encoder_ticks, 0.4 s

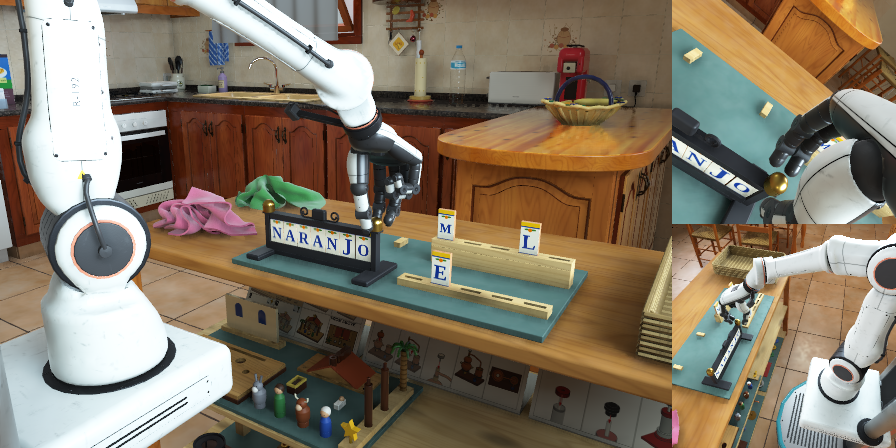R joints 24 -5 125 23 34 -57, 541 -137 127, 0 -1 -100, 100 1 0, 37, tips 21 38 177, 34 95 178, 9 96 178, -14 57 93, -31 55 84. Torso joints 395. Camera -351 -650 425, 79 54 -29, 56 -83 -1
2327,1989,3474,2306,2430,1394,37,21,38,177,34,95,178,9,96,178,-14,57,93,-31,55,84,395

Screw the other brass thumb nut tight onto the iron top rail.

2388,2063,3395,2386,2645,968,37,22,38,177,34,95,178,9,96,178,-14,57,93,-30,56,84,395
